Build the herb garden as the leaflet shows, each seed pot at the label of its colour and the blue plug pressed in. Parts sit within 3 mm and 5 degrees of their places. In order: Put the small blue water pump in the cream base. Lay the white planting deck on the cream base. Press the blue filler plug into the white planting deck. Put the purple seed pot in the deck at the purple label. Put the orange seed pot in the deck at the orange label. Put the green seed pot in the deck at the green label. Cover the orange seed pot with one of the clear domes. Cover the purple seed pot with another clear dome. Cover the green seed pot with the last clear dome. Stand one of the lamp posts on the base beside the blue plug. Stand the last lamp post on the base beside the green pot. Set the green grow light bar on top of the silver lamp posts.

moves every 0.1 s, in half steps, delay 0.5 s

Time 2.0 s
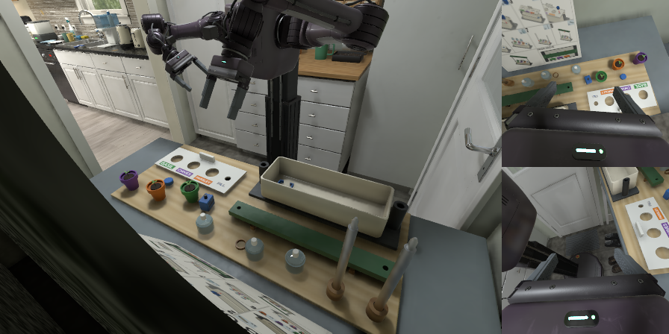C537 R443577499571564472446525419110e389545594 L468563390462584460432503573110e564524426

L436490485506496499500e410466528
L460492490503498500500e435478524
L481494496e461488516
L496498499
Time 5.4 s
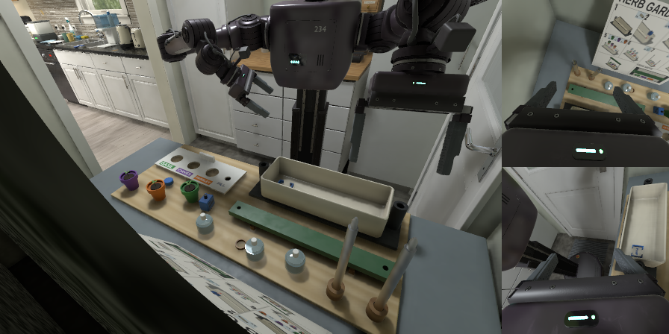C537 R508577435577564503483525405110e421544501 L548559324485589457406500533110e610503407

hold
hold
R499500502
R493508492499500504500
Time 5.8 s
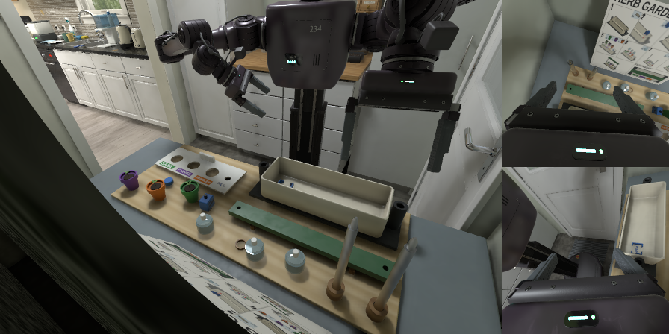C537 R507577435577564503483525405110e421545500 L548559324485589457406500533110e610504407

R483518480498502509491
R466530462498502513500
R453542450497502518484e507484463
R444550441497504520500e507466460
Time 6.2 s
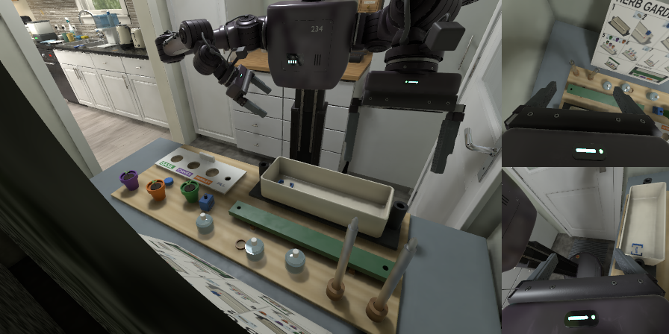C537 R507577435577564503483525405110e421545500 L548559324485589457406500533110e610504407

R440552436498506523477e512460457
R439552435497504525500e513462450
R438554436497504525493e515468449
R438554436497504525500
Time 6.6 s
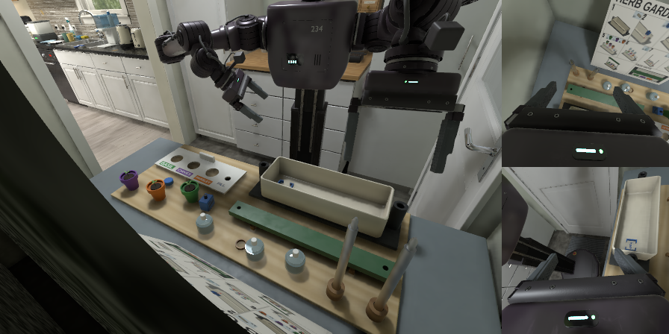C537 R503581430573568502481523405110e421545497 L548559324485589457406500533110e610504407

R438552436497504525492
R438552436497506525500e526484445
R438552436497506525493e529482444
R439550435495504524500e538492439
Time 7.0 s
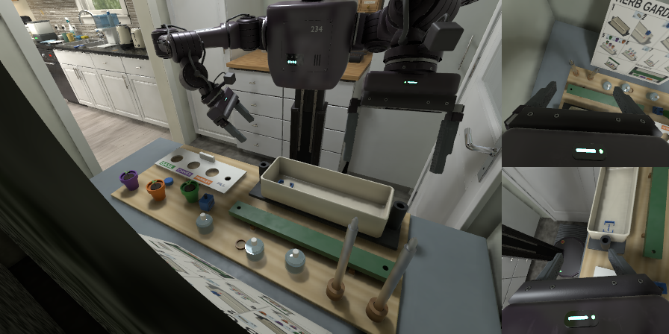C537 R488594414559581498474517405081e424535486 L548559324485589457406500533110e610504407

R440550436496504522495
R447546443496504522500
R456540455498504519500
R469526467498502513500
